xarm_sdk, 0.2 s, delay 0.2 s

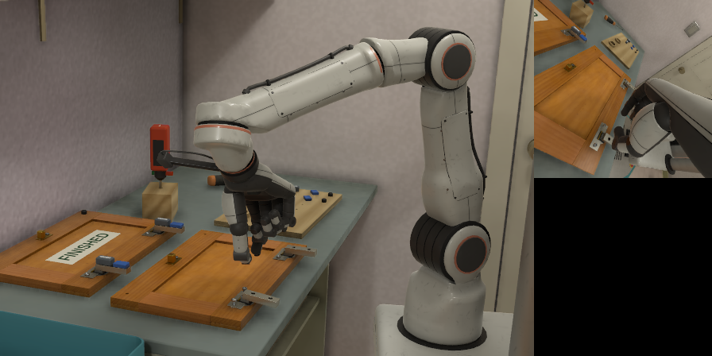R 422 116 897, -10 2 -99, -22 -97 0, 15, tips 24 41 163, 24 94 167, 9 61 116, -14 55 98, -30 54 86. Camera 274 1383 1391, 10 -96 -26, -99 -11 3
arm.set_servo_cartesian([421.5, 116.2, 897.3, 179.9, 6.1, -12.9])
arm.set_gripper_position(96)
arm.move_thumb(24.3, 40.8, 163.3)
arm.move_index(24.0, 93.7, 166.7)
arm.move_middle(8.7, 61.3, 115.7)
arm.move_ring(-14.0, 54.9, 98.4)
arm.move_little(-30.1, 54.4, 85.9)

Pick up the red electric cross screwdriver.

arm.set_servo_cartesian([421.7, 116.0, 897.3, 179.8, 6.1, -12.9])
arm.set_gripper_position(847)
arm.move_thumb(22.0, -13.7, 175.9)
arm.move_index(29.9, 147.5, 177.3)
arm.move_middle(5.3, 141.1, 177.6)
arm.move_ring(-17.4, 142.4, 173.4)
arm.move_little(-39.7, 144.1, 147.1)
